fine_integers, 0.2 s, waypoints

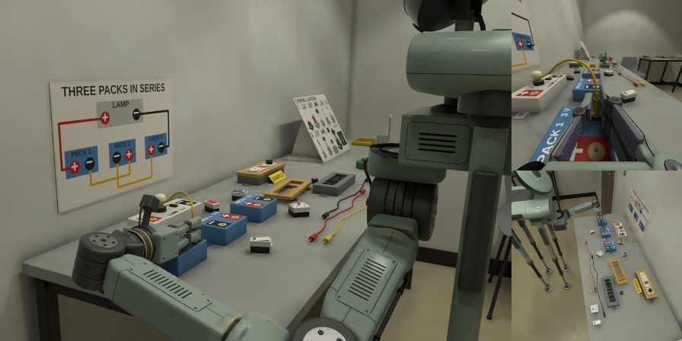R 613 109 73, 0 -100 -9, -100 0 1, 11. Base. Camera 103 862 388, 43 -88 -21, -90 -44 2
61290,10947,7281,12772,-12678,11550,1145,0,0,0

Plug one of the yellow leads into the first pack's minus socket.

61406,11027,6281,12898,-12766,11468,46,-8,-16,1
